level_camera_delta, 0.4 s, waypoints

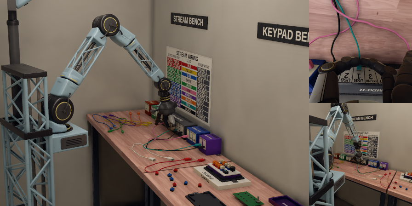R 95 777 2677, 17 98 9, -39 -2 92, 0, tips 0 -13 159, 30 124 157, 0 7 161, -30 125 157. Base. Camera 818, 0 23 97, 100 -1 0

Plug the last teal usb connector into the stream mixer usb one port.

R506499503t500506499i500500500m500495499r500500500 B500500500
